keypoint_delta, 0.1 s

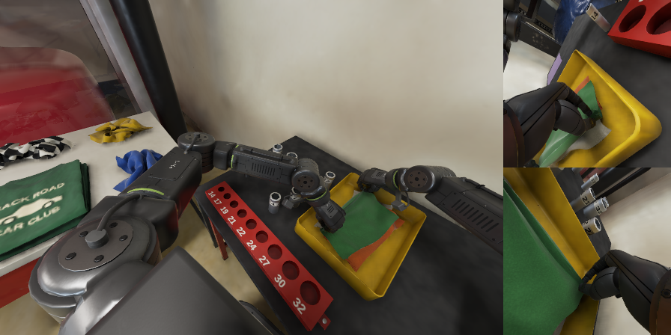R 403 471 378, 26 94 21, -62 -1 78, 0, tips 13 35 104, 14 48 105, 6 38 54, -8 36 49, -18 34 44. L 225 486 243, 20 97 16, -63 1 78, 0, tips 11 -31 104, 14 -44 104, 6 -38 53, -9 -36 47, -18 -35 42. Base. Head 36 44. Camera 518, 0 69 72, 100 0 0

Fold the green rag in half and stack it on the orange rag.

R500500500t500498500i500499500m500498503r500498502l501499502 L500500500497500504502500497t502495498i500503498m499500503r500501503l500500501 B500500500
